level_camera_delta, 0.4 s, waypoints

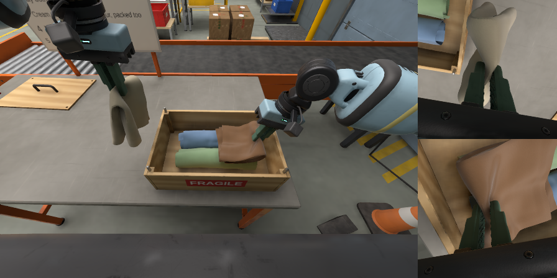R 154 369 284, -32 95 0, -95 -32 2, 9. L -207 204 297, -7 100 0, -100 -7 1, 9. Base. Head 0 53. Camera 480, 0 80 60, 100 0 0

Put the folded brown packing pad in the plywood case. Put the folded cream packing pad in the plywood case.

R507513500500500499497 L500500500500500500497
